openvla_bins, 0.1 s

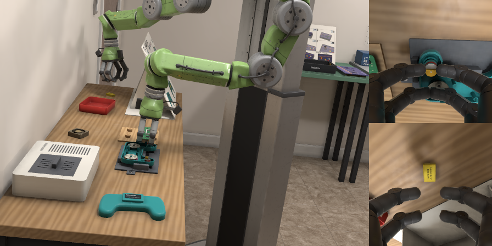R -294 -172 2159, 7 98 19, 55 -19 81, 24, tips 18 -20 131, 18 20 130, -18 20 130, -18 -20 131. L -122 61 1582, -20 93 29, 2 30 -95, 12, tips 18 14 131, 18 -14 130, -18 -6 131, -18 6 131. Base. Camera 1380, 11 -95 -30

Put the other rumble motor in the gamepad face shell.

128 128 128 128 128 128 48 128 128 128 128 128 128 128 128 128 128 128 128 128 129 129 128 128 128 0 128 128 128 128 128 128 128 128 128 128 128 128 128 128 128
